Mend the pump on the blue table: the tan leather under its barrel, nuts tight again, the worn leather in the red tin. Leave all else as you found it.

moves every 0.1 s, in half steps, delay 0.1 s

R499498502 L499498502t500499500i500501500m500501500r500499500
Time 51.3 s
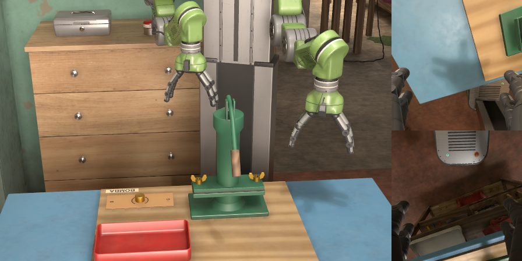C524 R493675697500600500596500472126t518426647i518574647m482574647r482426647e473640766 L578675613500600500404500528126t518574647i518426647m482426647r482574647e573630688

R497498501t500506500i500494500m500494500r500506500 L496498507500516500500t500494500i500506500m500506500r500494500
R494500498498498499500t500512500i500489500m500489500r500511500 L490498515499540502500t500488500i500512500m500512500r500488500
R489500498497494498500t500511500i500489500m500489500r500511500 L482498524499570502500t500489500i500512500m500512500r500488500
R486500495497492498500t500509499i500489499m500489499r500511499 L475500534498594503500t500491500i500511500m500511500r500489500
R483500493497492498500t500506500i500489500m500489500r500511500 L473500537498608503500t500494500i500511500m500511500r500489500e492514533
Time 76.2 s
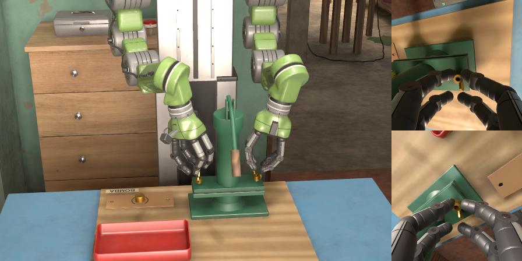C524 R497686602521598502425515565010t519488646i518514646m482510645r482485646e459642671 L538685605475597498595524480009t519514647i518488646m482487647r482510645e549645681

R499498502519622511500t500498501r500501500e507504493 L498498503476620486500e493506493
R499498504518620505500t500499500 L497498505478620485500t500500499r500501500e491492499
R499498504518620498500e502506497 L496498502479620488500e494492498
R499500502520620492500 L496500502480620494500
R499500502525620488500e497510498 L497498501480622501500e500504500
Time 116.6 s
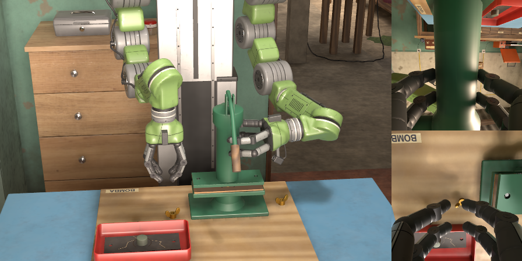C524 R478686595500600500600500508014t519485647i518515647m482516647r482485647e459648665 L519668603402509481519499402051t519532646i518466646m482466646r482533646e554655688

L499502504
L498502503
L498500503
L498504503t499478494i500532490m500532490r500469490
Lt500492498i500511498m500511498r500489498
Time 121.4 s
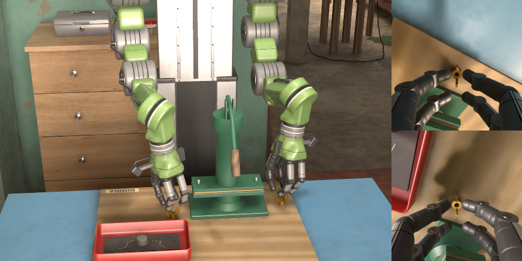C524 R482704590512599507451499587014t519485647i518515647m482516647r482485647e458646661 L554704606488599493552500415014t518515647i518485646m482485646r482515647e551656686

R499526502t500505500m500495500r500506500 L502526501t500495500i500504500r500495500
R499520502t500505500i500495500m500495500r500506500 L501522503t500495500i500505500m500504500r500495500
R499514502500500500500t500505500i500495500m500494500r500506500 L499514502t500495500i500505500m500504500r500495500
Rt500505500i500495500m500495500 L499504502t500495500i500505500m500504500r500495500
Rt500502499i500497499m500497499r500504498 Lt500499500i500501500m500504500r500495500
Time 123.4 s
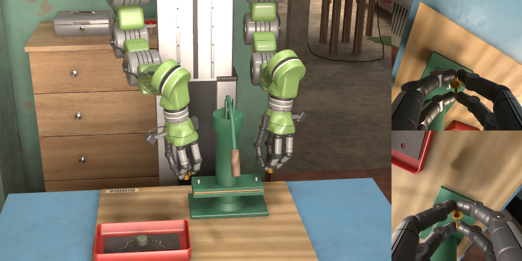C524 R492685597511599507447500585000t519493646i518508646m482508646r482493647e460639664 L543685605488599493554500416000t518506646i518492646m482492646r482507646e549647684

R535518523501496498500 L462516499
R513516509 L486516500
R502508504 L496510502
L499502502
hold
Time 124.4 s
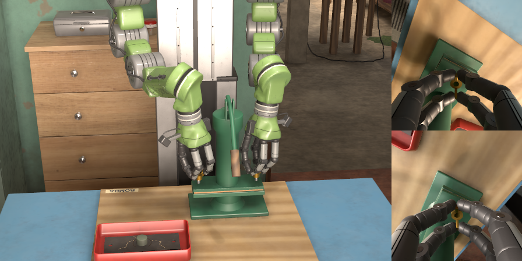C524 R498689601512599508445500584000t519493646i518508646m482508646r482493647e462642667 L536689605488599493554500416000t518506646i518492646m482492646r482507646e547648683

R499508502 L501508503
R499508502 L501506503
L499504502
hold
hold
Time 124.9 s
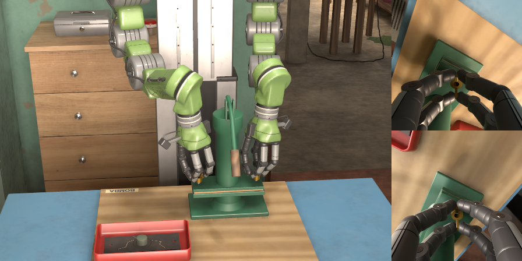C524 R498690601512599508445500584000t519493646i518508646m482508646r482494646e462643667 L536690605488599493555500416000t518507646i518492646m482492646r482507646e547649683

R499500502500524500500 L499500502500520500500
R499500504502552501500 L497500501500544500500
R499500504502580501500e495516514 L497500501500564500500
R499500504504598501500 L497500501497576501500
R499500504509608497500 L497498501494580501500
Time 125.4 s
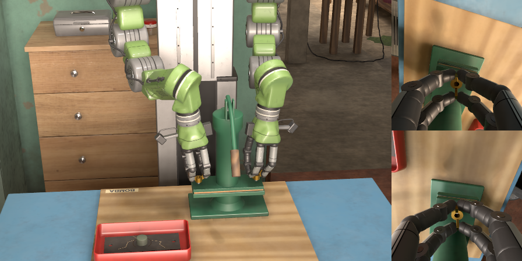C524 R498690601514599502494499600000t519493646i518508646m482508646r482494646e461646670 L536690604486599498516500401000t518506646i518492646m482492646r482507646e547649680

R499500502516608494500 L498498503490582501500
R499500502520608492500 L498500503488582504500
R499500502521608490500 L499500502486582507500
R499500502524608490500 L499500502484582509500
R500498500527604489500 L499500502482580509500
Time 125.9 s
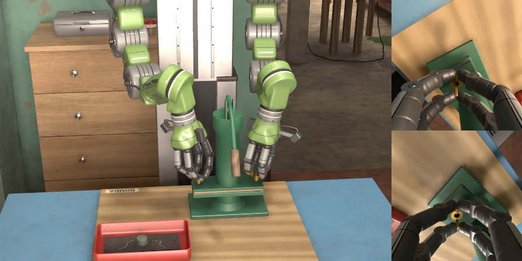C524 R498690602521598501572483567000t519493646i518508646m482509646r482494646e460651670 L536690605482598499452490413000t518506646i518492646m482493646r482507646e548652679

R500498500524596492500 L499500502483572508500
R500496500521580497500t500507497i500488494m500487494r500511495 L499496502486560507500t500492496i500512495m500511495r500488495
R501484498t500503499i500496498m500495498r500503499 L499484502t500497499i500504499m500504499r500496499
R498470499500500500500t500500499i500501500m500499500r500499501 L499470502500496500500t500501500i500499500m500499500r500500499
R496468499487452501500t500500499i500502500m500501500r500499500 L502466501511448495500t500501500m500498500r500501499
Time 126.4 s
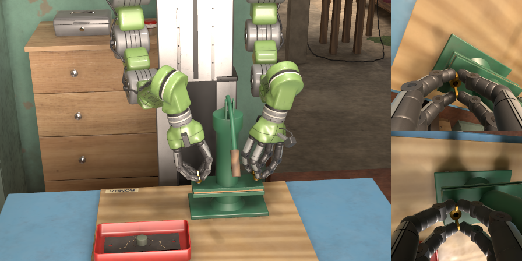C524 R498689602526596502596474508001t519491647i518508647m482510647r482493646e459655670 L536689605476597499419479446001t518507647i518490647m482492646r482508647e549654679

R492476502476410503500t500499500i500502500m500502500r500499500 L505476503521408490500t500502500i500499499m500499499r500503500
R493492503473388508500t500494501i500507500m500506500r500492500 L504492505524386490500t500506500i500495500m500495500r500506501
R496498502473382511500 L503496502521382490500t500507500m500494501r500506501
R499498502475380512500t500495500 L502500501521380495500r500505500
R500498500477378509500 L502500501519378501500
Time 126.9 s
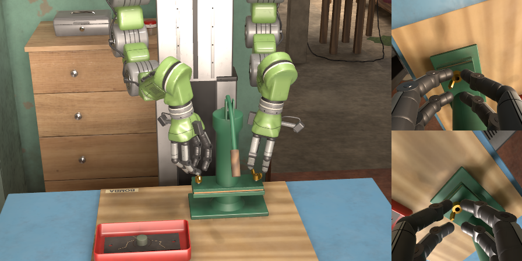C524 R497685601519598502556488582011t519487647i518514646m482514646r482487646e460649669 L538685605485599499490497401011t518513647i518486646m482487646r482513647e548647679

R499498502479378505500r500498500 L502500501520378506500i500499500
R499498502480378501500 L503498502521380512500m500499500
R499500504479378495500e499492502 L501498503523380516500e508484503
R501498503479380488500e498502503 L501498503526380515500e508494503
R499500502478380485500e494506501 L499500502528382512500e504500501
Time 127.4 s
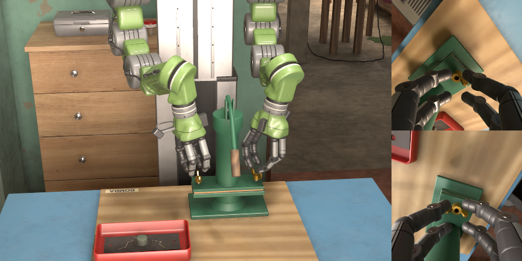C524 R497685601516599501451507587014t519485646i518515646m482515647r482485646e460643670 L538685605478598499583518447014t518515647i518485646m482485647r482515646e549640681

R499500502476380486500e496506499 L497500501528382509500e502502501
R503504502473384487500 L492502502529384503500e499504502
R508506503473394489500t500502500i500498500m500497500r500502500 L489506502529392500500t500497500i500502500m500503500r500498500
R505518503480424494500t500504500i500495500m500495500r500504500 L492518502521424497500t500495500i500504500m500505500r500495500e497506498
R501530503491462496500 L496530502509462497500t500495500i500504500m500505500
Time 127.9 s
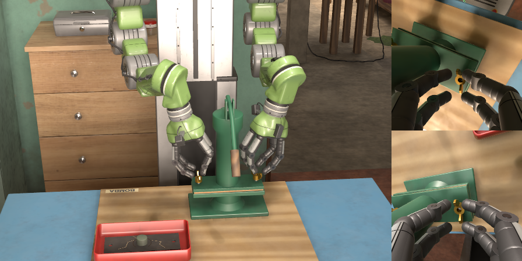C524 R498687601526597502403526502012t519486646i518514646m482514647r482485646e458644671 L536687605475597498586523546012t518513647i518486646m482486647r482514646e549640682

R499522502503510499500t500504500i500495500m500495500r500504500 L499522502497512501500t500495500i500504500m500505500r500495500
R500506500512552503500t500499500i500495500m500495500r500504500 L500506500485552504500t500495500i500505500m500505500r500498500
R501500503522586507500i500495500m500499500r500504500 L501500503476586503500t500501500m500505500r500499500
R501500503524606511500t500499500i500495500r500504500 L499500502471606500500t500499499i500501499m500502499r500497499
R502498501524616514500m500500499r500504500 L497500501470616494500t500495498i500508497m500506497r500490496
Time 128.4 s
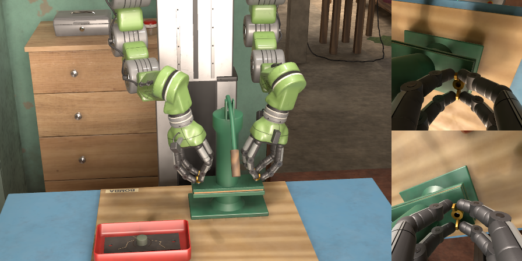C524 R498690602524597502410521537004t519487647i518507647m482511647r482491646e459647671 L536690605474597498596526512003t518509647i518490647m482493647r482512647e549644682

R502498501523618516500i500499500m500497499r500501500 L497498501471618490500t500490496i500513494m500512494r500484493
R502498501521618512500t500505498i500494497m500489496r500506497 L497498501473618487500t500489495i500517492m500515492r500481491
R502498501519620508500t500510496i500488494m500482493r500511494 L496498502476618486500
R500498500519620503500t500512495i500484491m500479490r500514492 L496496502477618487500
R500498500520618499500t500510496i500485492 L497498501478618490500
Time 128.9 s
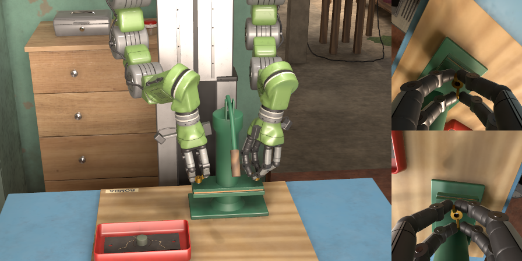C524 R498691602515599501490500599000t519489646i518505646m482510647r482495645e461650670 L536691605483599500556509417000t518506646i518491646m482495646r482510647e548649680

R497496501519618493500m500481491e500508493 L497498501479618495500i500515493e498510496
R497496501521618490500r500513494 L499496502480618501500
R497496501525618488500 L499498502478618507500
R498496499527616489500 L500498500478616512500
R497496498526606491500 L500496500478606512500
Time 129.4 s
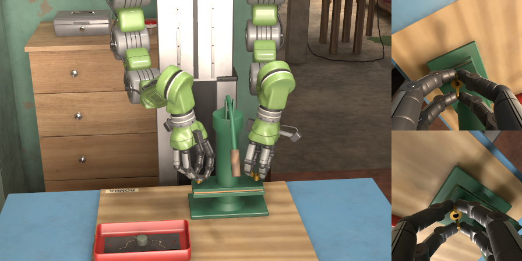C524 R498691602523597502581480556000t519489646i518505646m482510647r482495645e460654669 L536691605483599498455491411000t519506646i518492645m482494646r482509647e548653679

R497494501522588496500t500507497i500488494m500486494r500509496 L499494502481588511500t500493497i500511496m500511495r500488495
R498482499513548499500t500502499i500496498m500495498r500503499 L499482502488548507500t500497499i500504499m500504498r500496498
R498470499501504498500t500500499i500501500m500501500r500499501 L499470502499504502500t500500499i500499500m500499500r500501500
R493468500486450500500t500499500r500499500 L502468501511450495500t500501500r500501500
R489478502476410503500t500498500i500502500m500503500r500499500 L503478502520408492500t500502500i500499499m500498500r500503501
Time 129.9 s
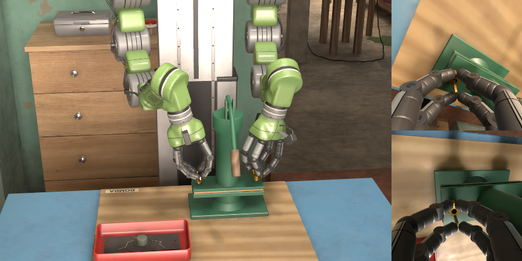C524 R498687601527596502595473514000t519489646i518505646m482510647r482494646e459657668 L537687604477597498422481440000t519506646i518490646m482494646r482509646e549654678

R491492503473388508500t500495501i500509500m500506500r500493500 L504492505524386490500t500507500i500494500m500493500r500506500
R496498502473382511500t500497500i500509500r500492500 L503498502523382491500t500507501m500492501
R502500501475380512500t500499500r500493501 L503500499521380495500i500496501
R502500501476378510500 L502500501519378501500
R499498502479378505500i500502500m500500499r500498501 L502500504520378506500t500501500
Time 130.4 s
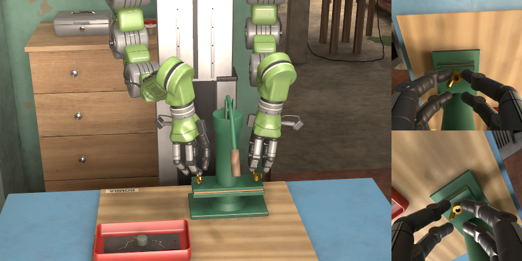C524 R497686601517599502537492593013t519485646i518514646m482516647r482487646e460649669 L538685604486599499512501401013t519514647i518485646m482486647r482515646e548647679

R499498504480378501500 L502498504521380512500
R499498504479380495500r500499500 L501498503522380515500
R499498502479380488500 L499498502524380514500e507484504
R499500502478380485500e493492503 L499498502527382513500e504494501
R500500500476380486500e494502501 L497500501529382510500e503498499
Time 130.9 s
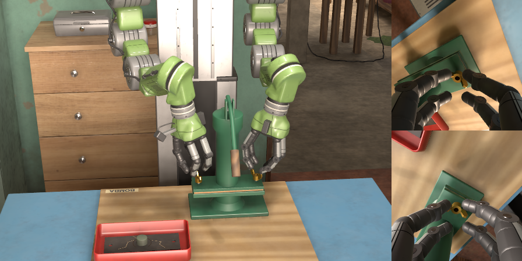C524 R497685601520598502427514567014t519485646i518515646m482515646r482485646e459644670 L538685605475597498594524477014t519515647i518485646m482485647r482515646e549640681

R503504502473384487500 L494504501531384504500e500502500
R506502502473392489500e495502504 L490502501527394499500e497502498
R505502503483432493500 L492502502518434498500e497502498
L496502502507474500500
R501498503498496499500 L499498502
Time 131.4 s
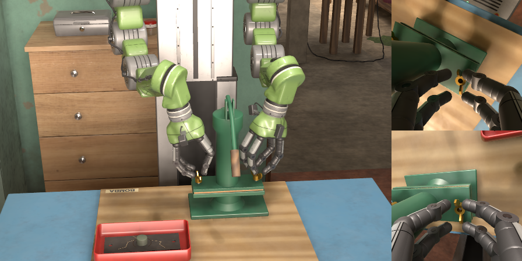C524 R498686602526596503404526498014t519485646i518515646m482515646r482485646e458645671 L536686604475597498584522549014t519515647i518485646m482485647r482515646e549641681

R499500502
hold
R499502502500500500500t500502500i500498500m500498500r500502500 L501502503500500500500t500497500i500502500m500503500r500498500
R499514502497492501500t500504500i500496500m500496500r500505500 L501516503501490498500t500495500i500505500m500505500r500496500
R501528503496488499500 L501528506504488498500t500495500m500506500r500496500
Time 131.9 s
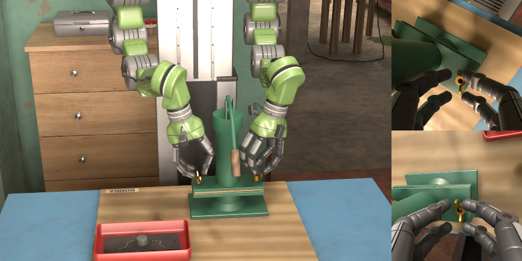C524 R498687601526596502404526497012t519486646i518514646m482515646r482486646e458645671 L536687604475597498584522550012t519513647i518486646m482486647r482515646e549641681

R501522503504514501500t500504500i500496500m500496500r500505500 L499522504496516499500t500495500i500505500m500506500r500495500
R499508502513552502500t500499500i500496500m500496500r500505500 L501508503486552503500t500495500i500505500m500506500r500495500
R499498502522586507500i500496500m500501500r500505500 L502500501476584503500t500495500i500501500m500505500r500501500
R501500503525606512500i500496500r500505500 L501500503471606500500t500498499i500504498m500504498r500496498
R502498501524614514500i500495500 L499500502470614494500t500495497i500512495m500510495r500489495
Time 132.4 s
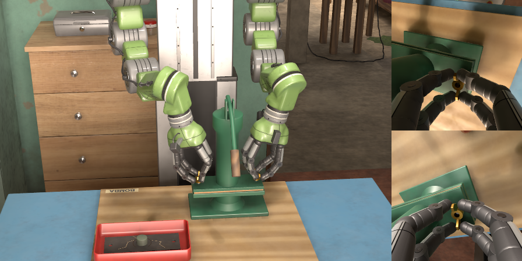C524 R498691602524597502410521537007t519486647i518509646m482513647r482493647e459647671 L537690605474596498596526512002t519506647i518488648m482493647r482512647e549644682

R502498501522618515500t500502499i500498499m500496499r500502499 L497500501471616490500t500492495i500519491m500514492r500481491
R502498501520618513500t500507497i500493496m500489496r500507496 L497498501473616487500i500519491m500514492r500481491
R501498503520620509500t500511496i500489494m500483493r500513493 L496496502475618483500
R501498503519620503500t500511496i500487493m500481492r500515492 L496496502477618487500i500517492m500514492r500483492
R499496502518620498500m500483492 L496498502480620491500i500516493
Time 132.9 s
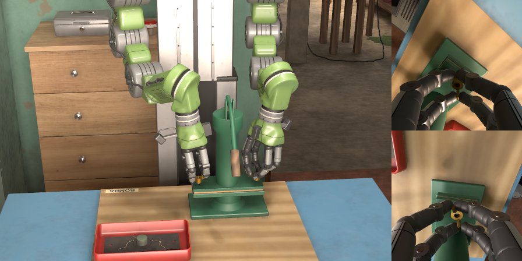C524 R498691602515599501490500599000t519489646i518504645m482512646r482496646e461650670 L537691605483599499556509418000t519506645i518491646m482495646r482510646e548649680

R499496502522618493500 L496498502479618495500
R499498502522618488500e497512493 L498498503480618501500e501512498
R499496502525616488500m500483492 L499498502478618507500
R497496501527614489500 L499498502478616512500
R499496502526604491500 L499498502478606514500
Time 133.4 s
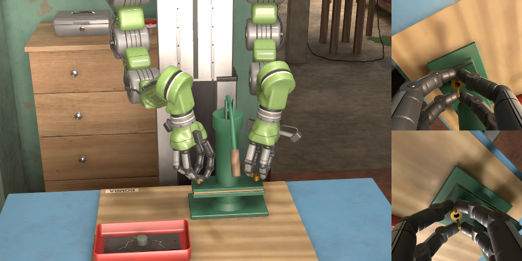C524 R498691602524597502586478547000t519489646i518505645m482512646r482497645e460655669 L537691605483598498446489417000t519506646i518492645m482495646r482510646e548654679

R499494502522588496500t500506497i500490495m500487494r500510495 L499496504481588511500t500493497i500511496m500510495r500487494
R499482502513548499500t500502499i500496498m500495498r500503499 L498482503488548507500t500498499i500504499m500504498r500496498
R499470502501504498500t500500499i500501500m500501500r500499501 L498470503499504504500t500500499i500499500m500499500r500501500
R494466501486450500500t500500499i500501500m500501500r500499500 L502468504511450498500t500501500m500499500r500501500
R491478503476410503500t500499500i500502500m500503500r500499499 L504478505520408492500t500502500i500499499m500499500r500504501
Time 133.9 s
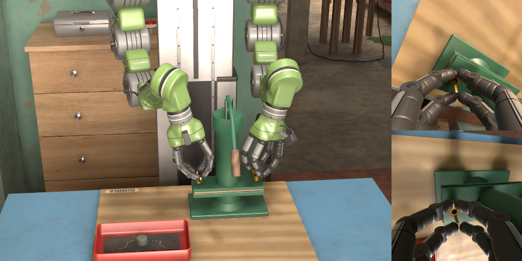C524 R498686601526596502594474522001t519488645i518505645m482512646r482496646e459655669 L537687605478598498427482434000t519507645i518491646m482494646r482510646e549653678

R493494503473388508500t500496501i500508501m500504500r500492500 L504492505524386490500t500506500i500494500m500492500r500506500
R496498499473382511500t500498501i500508501m500502500r500490501 L504498501523380491500t500507501i500495501m500492500r500504500
R498500499475380512500t500498501i500507501 L503500499521380495500i500496501
R500500500476380510500i500504501r500495501 L502500501519380501500
R499500504478378507500 L501498503520378506500
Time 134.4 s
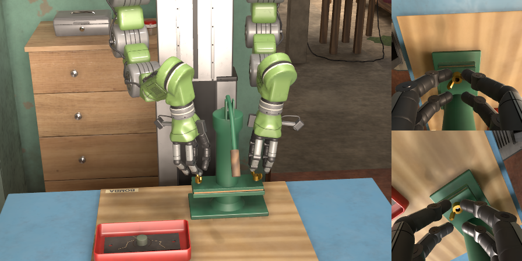C524 R497686601517599502536492593012t519485646i518513646m482515646r482486646e460649669 L538686605486599499512501401012t519514646i518486646m482486646r482515646e548647679

R499498504480378501500 L502498504521378512500m500499500
R499498504480380494500i500501500 L501498503522380515500
R499498502479380488500 L499498502525380517500
R499498502477380487500 L499498502527382513500e506492502
R500500500476380486500 L499500502530382508500e503504499
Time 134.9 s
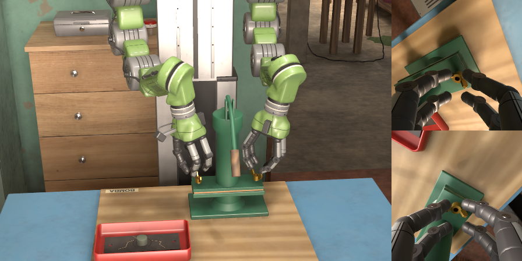C524 R497686602520598502427514566014t519485647i518515647m482515646r482485646e459644671 L538686605475597498594524478013t519515647i518485646m482485646r482515646e549640682

R503502502473384487500 L493502500529386503500
R508508503473392489500t500503500i500497500m500498500r500503500 L490506501527394499500t499497500i500502500m500502500r500498500e496500499
R505520503480424494500t500505500i500495500m500496500r500505500 L491520503521424497500t499495500i500504500m500504500r500496500
R501528503489462498500t500505500i500495500 L496528502511460498500t500495500r500496500
R499520502503510499500t500505500i500495500m500501500r500505500 L499522502497510501500t500495500i500505500m500504500r500495500
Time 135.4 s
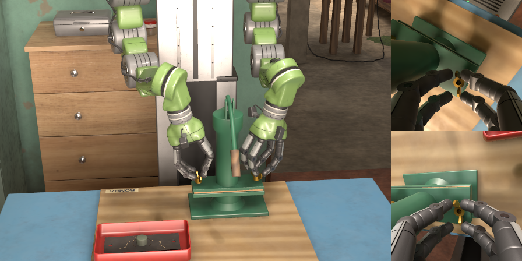C524 R498689602526596502404526494008t519488647i518512647m482513646r482488647e458643672 L536689605476597499582521553008t518511647i518488646m482487646r482512646e549641682

R499510502515552503500t500501500i500495500r500505500 L502508501485552504500t500495500i500505500m500504500r500495500
R500500500522586507500i500495500r500505500 L502500501476586503500t500495500i500500499m500504500r500501500
R501500503524606511500t500503499i500499500m500499500r500501500 L499500502471606500500t500499500i500499500m500504501r500501500
R501498503524616514500t500509497i500494497m500492498r500506497 L499500502470614494500m500504500
R502498501523618516500t500513495i500489494m500486495r500511494 L497498501471616490500t500498499i500504498m500502499r500495498
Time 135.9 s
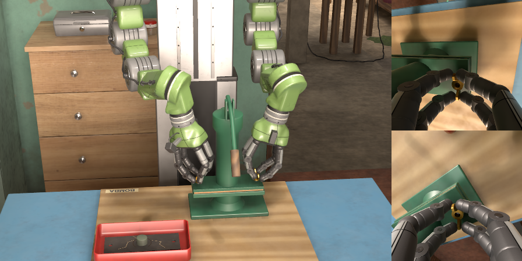C524 R499691602522598502419517556002t519488648i518507647m482514646r482493647e459646672 L537691605474597498596526490003t518506647i518487647m482493647r482513647e549645682

R499500502521618512500t500514494i500485492m500484493r500514492 L496498502473618487500t500493497i500511496m500507496r500488496
R499498502519620508500i500485492 L496498502474618485500t500489495i500517493m500512493r500482492
R499498502519620503500e503506495 L496498502477618487500t500488494i500518492m500514492r500481491e493526488
R498498503520618499500 L496496502479618488500r500483492
R498498503522618493500t500511495 L498496503480620494500i500516493m500513493
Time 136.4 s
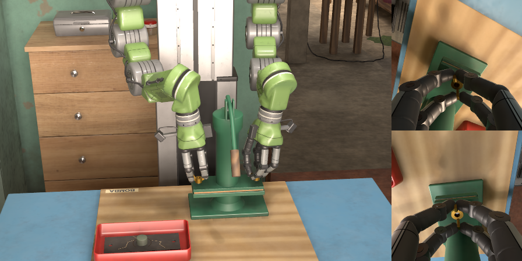C524 R499691601515599501511497599000t519491647i518506646m482510646r482495645e461648670 L537691605484599499537505407000t518504646i518489646m482495645r482510647e548650680

R496498502522618488500e496510495 L498496503480618501500e501508498
R496498502525618488500 L499496504478618507500
R498498503527616489500 L499496504476616510500
R498496503526606491500 L501498503478606512500
R499494502522588496500t500508496i500488494m500489495r500509496 L499494504481588511500t500492496i500511496m500509496r500487494
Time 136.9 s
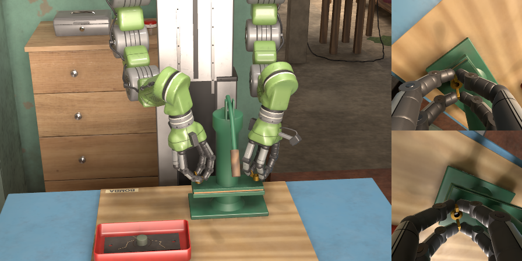C524 R498691602525597502592475529000t519492646i518507646m482511646r482496644e459654671 L537691605480598498432484429000t519505646i518490646m482495645r482510647e548655679

R501482503514548497500t500503499i500496498m500496499r500503499e501508488 L499482504488550507500t500497499i500504499m500503499r500496499
R499468502501504498500t500500499i500501500m500501500r500499501e505498486 L499470504499504502500t500501500i500499500m500499500r500501500
R496468502487450501500t500500499r500499500 L502466504511450495500m500499500r500501500
R492478504476410503500t500499500i500502500m500503500r500499500 L505478503520408492500t500502499i500499499m500498499r500503500
R492496504473388508500t500494500i500508500m500506500r500492500 L505494503524386490500t500508500i500494500m500494500r500506500
